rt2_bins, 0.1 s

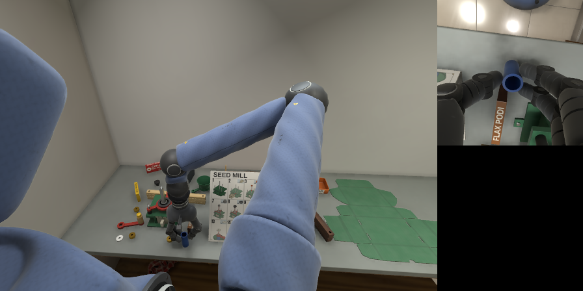R 502 -4 63, 0 0 -100, -17 98 0, 21, tips 0 -22 177, 15 22 178, -15 22 178. Base. Camera 10 -239 798, 84 16 -51, 19 -98 -1

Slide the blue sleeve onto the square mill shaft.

0 128 128 128 128 128 128 249 128 127 128 128 128 128 128 127 128 128 128 128
